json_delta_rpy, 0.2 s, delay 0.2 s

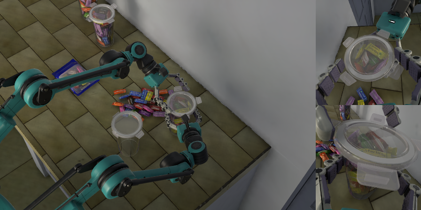R 817 -17 119, 45 82 -36, 88 -48 0, 96. L 812 -8 191, 21 -76 -61, -96 -27 1, 113. Camera 110 -668 1549, 38 42 -82, 76 -65 2

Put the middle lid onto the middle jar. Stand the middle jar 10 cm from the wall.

{"right": {"grip": 0.74}, "left": {"position": {"x": 0.4, "y": 0.1, "z": -0.3}, "grip": 1.00}}
